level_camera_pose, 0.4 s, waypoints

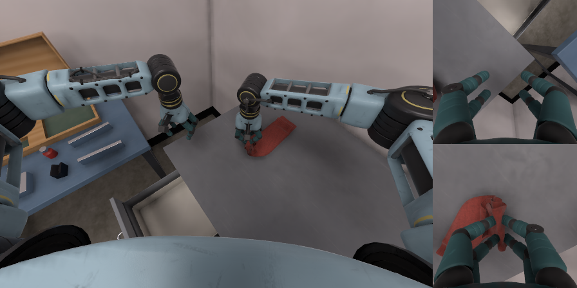R 112 529 354, 7 100 -1, -99 7 15, 3, tips 18 -18 129, 19 1 130, -19 3 131, -19 -17 130. L -122 470 341, 0 100 0, -97 0 23, 50, tips 19 33 131, 19 -33 131, -19 -33 131, -19 34 131. Base. Head 3 58. Camera 786, 0 85 52, 100 0 0
R528632338507600499401507515003t500500500i500500500m500500500r500500500 L470618335500600500403500523050t500500500i500500500m500500500r500500500 B500500500 E500500

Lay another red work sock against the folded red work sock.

R534628338498600499400498494000t500525488i500466470m500463468r500538476 Lm500499500 E500499
